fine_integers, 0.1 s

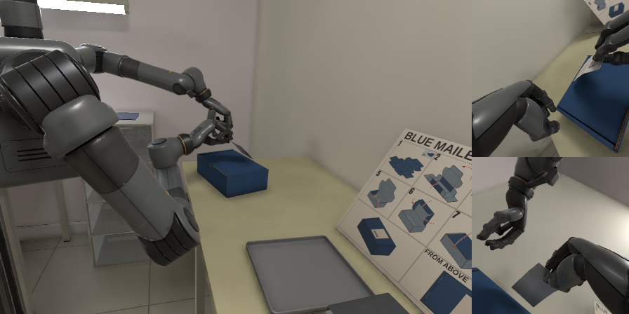R 543 68 162, 91 -6 -41, 41 8 91, 0, tips 17 40 123, 24 53 124, 6 52 125, -14 43 57. L 599 215 139, 0 0 -100, -88 48 0, 17, tips 17 -30 123, 25 -63 124, 6 -63 125, -13 -40 67. Base. Camera 74 -711 407, 52 79 -32, 84 -53 4
54284,6835,16154,14577,15179,8836,0,1695,4049,12271,2406,5341,12419,560,5160,12453,-1356,4298,5672,59859,21515,13863,-16007,26989,-30,1682,1669,-2995,12328,2500,-6337,12441,560,-6318,12455,-1308,-4000,6682,0,0,0

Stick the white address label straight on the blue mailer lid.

54488,6725,15636,14505,15228,8712,0,1740,5046,11941,2310,4586,12121,560,4539,12132,-1348,4307,5674,59931,20073,13545,-17268,26416,377,1681,1701,-3003,12293,2467,-6361,12446,560,-6357,12406,-1307,-3979,6719,0,0,-4
